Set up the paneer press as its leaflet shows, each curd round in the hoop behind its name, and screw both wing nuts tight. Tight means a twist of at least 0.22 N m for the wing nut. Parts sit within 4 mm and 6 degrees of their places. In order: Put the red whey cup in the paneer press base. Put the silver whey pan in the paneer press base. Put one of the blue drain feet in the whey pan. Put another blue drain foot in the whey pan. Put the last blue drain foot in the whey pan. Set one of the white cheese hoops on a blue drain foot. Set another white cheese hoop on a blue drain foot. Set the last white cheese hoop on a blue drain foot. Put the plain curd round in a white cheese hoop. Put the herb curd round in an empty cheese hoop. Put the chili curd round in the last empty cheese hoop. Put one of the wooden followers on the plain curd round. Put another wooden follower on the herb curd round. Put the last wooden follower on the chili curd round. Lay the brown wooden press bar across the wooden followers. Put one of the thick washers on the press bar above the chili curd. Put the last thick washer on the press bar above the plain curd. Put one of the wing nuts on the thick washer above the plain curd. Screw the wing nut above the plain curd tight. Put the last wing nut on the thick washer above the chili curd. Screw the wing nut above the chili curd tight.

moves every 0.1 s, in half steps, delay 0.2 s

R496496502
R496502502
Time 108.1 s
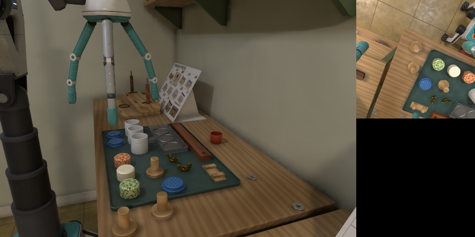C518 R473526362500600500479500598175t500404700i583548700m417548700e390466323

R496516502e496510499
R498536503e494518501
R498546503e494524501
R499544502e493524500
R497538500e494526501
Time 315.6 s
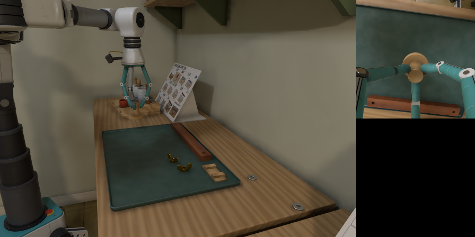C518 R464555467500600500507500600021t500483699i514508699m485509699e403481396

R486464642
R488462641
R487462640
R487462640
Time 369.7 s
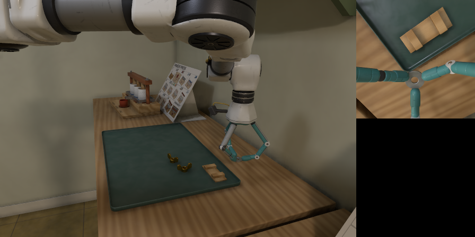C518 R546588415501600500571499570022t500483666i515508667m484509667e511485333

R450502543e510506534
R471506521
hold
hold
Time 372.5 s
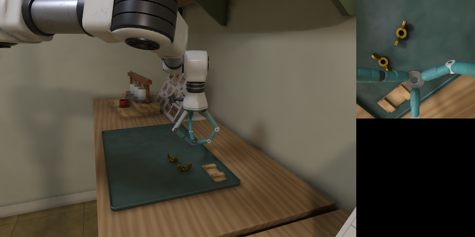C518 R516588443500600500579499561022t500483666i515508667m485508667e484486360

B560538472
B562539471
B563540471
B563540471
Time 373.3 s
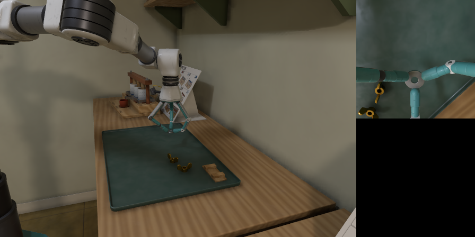C518 R495588470500600500589499546022t500483666i515508667m485508667e451486393

Rm502498499 B557537473
Rt500502499i498498499m501499500 B555535474
B552533476
B549531477
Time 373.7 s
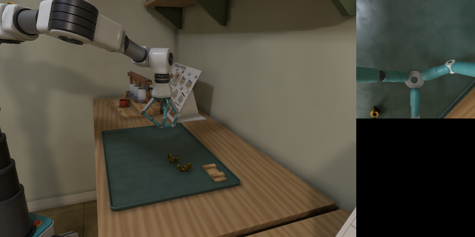C518 R487588484500600500592500539022t500482666i516508667m485508667e436486411

B545529479
B541527481
B537524483
B533522484
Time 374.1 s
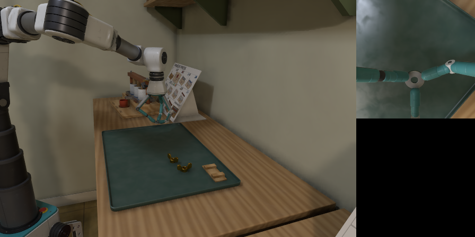C518 R481588496500600500595500532022t500482666i516508667m484508668e425486427

B528518486
B523515489
B519512492
B514509494
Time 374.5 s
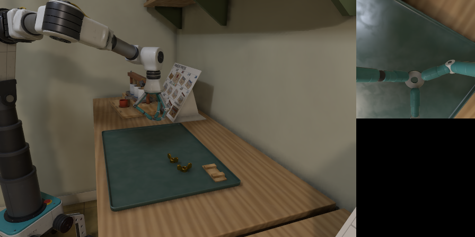C518 R478588504500600500596500528022t500482666i516508667m484508668e418486438

B508505496
hold
hold
hold
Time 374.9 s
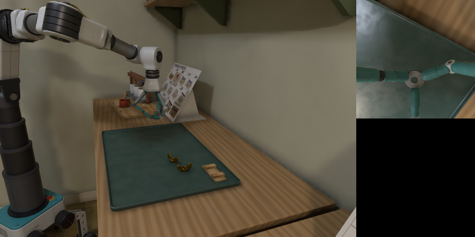C518 R476588509500600500597500526022t500482666i516508667m484508668e416486444

hold
hold
R493494503
R486492512
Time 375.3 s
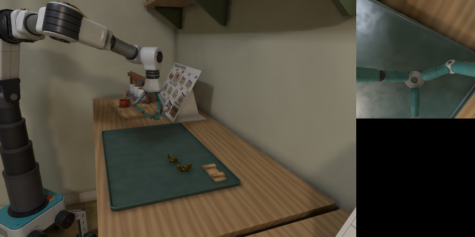C518 R477588508500600500597500526022t500482666i516508667m484508668e416486443

R474488526
R454478551
R436470573
R425462592i498499499m502498498e517504517
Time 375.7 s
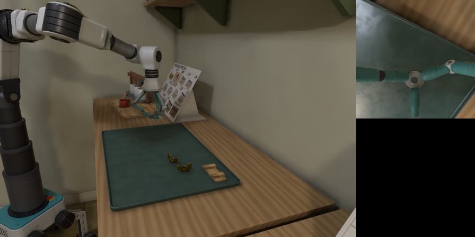C518 R475587510500600500597500526022t500482666i516508667m484508668e416486443

R421460601e526508528
R424458608e533510536
R426456612e541508549
R430456612e546508557
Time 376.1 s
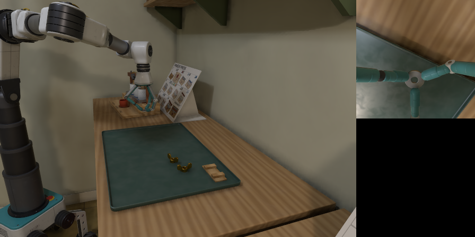C518 R464582523501600500597499526022t500482666i516508667m484508667e418486446

R434458615500498500500
R438458615
R442456620
R446456621
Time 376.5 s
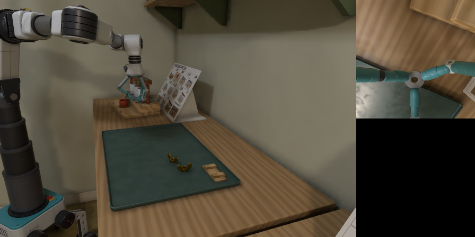C518 R452575542501600500597499526022t500482666i516508667m484508667e425487455

R451456622
R455456622
R461456624
R464456627
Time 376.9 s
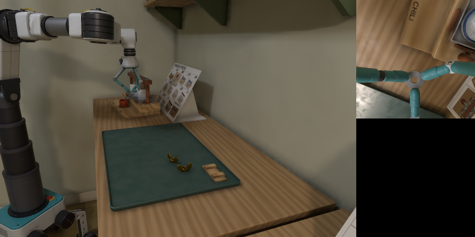C518 R443568562501600500596499526022t500482666i516508667m484508667e435488471

R469456627e531490622
R472456627e523486624
R473456628e515484624
R476456628e509484626
